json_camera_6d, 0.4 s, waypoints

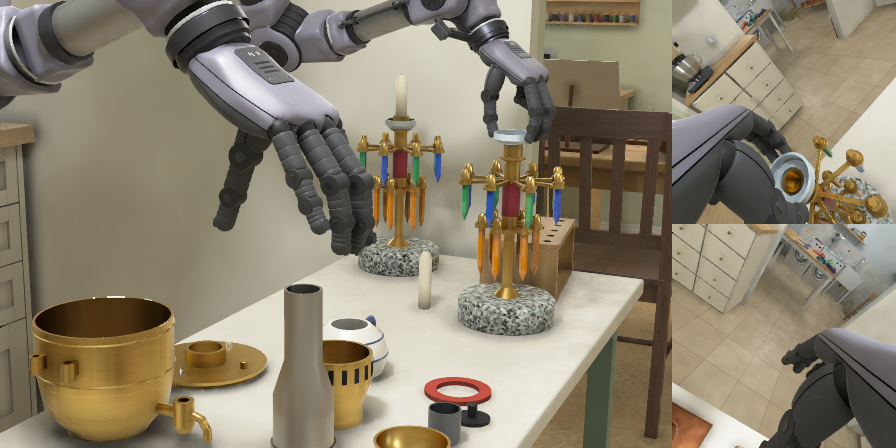R -35 0 791, -1 98 22, 88 11 -45, 96, tips 15 -12 123, 26 105 124, 5 106 125, -16 106 122, -40 102 103. L 268 -141 1576, -1 97 23, -75 -16 64, 52, tips 15 -13 124, 23 -80 126, 5 -80 125, -12 -42 56, -28 -39 51. Base. Camera 506, 1 -98 -22
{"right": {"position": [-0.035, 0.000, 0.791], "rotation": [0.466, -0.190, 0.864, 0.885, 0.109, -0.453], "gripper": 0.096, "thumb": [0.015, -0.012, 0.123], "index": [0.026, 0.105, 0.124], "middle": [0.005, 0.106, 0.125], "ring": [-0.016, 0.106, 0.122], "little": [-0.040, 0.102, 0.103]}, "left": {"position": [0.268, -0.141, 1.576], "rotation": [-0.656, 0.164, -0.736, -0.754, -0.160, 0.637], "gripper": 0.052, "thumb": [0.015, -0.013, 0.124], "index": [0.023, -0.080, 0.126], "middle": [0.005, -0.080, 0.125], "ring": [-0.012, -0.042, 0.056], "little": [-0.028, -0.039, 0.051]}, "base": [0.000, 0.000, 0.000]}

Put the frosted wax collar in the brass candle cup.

{"right": {"position": [-0.035, 0.000, 0.791], "rotation": [0.466, -0.190, 0.864, 0.885, 0.108, -0.453], "gripper": 0.096, "thumb": [0.015, -0.012, 0.123], "index": [0.026, 0.105, 0.124], "middle": [0.005, 0.106, 0.125], "ring": [-0.016, 0.106, 0.122], "little": [-0.040, 0.102, 0.103]}, "left": {"position": [0.268, -0.130, 1.578], "rotation": [-0.656, 0.164, -0.736, -0.754, -0.160, 0.637], "gripper": 0.038, "thumb": [0.016, -0.025, 0.123], "index": [0.023, -0.074, 0.125], "middle": [0.005, -0.075, 0.124], "ring": [-0.012, -0.042, 0.057], "little": [-0.027, -0.039, 0.052]}, "base": [0.000, 0.000, 0.000]}
